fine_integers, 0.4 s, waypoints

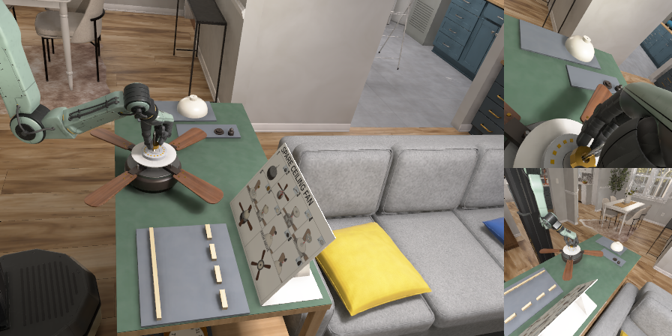R 499 -80 161, -1 0 -100, 76 65 -1, 23, tips 20 37 148, 30 78 149, 8 78 149, -14 52 67. Base. Camera 172 -1248 1014, 43 68 -60, 89 -42 16
49930,-8014,16093,-13038,-28539,87,2273,1979,3654,14792,3048,7836,14950,775,7839,14916,-1374,5217,6735,0,0,0

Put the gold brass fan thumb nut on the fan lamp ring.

49962,-7930,15295,-13071,-28613,62,808,2111,5183,14371,2941,7107,14729,748,7031,14623,-1373,5225,6737,9,1,4
